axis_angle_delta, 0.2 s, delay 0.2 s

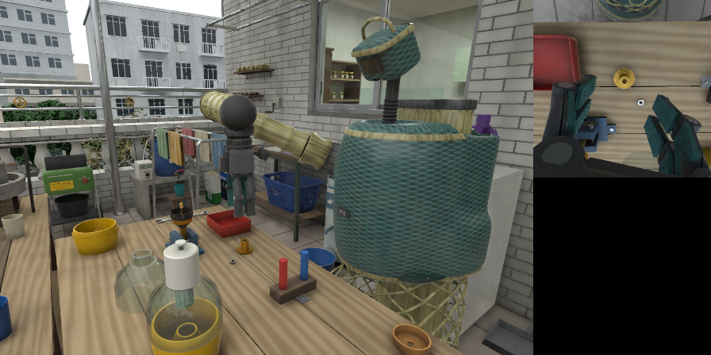R 560 58 126, -1 1 -100, 7 100 1, 75. Camera 776 768 390, -36 -90 -25, -93 37 0

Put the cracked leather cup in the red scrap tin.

position: 6.8 -2.8 3.8; rotation: -0.72 -0.47 -0.52 0.1
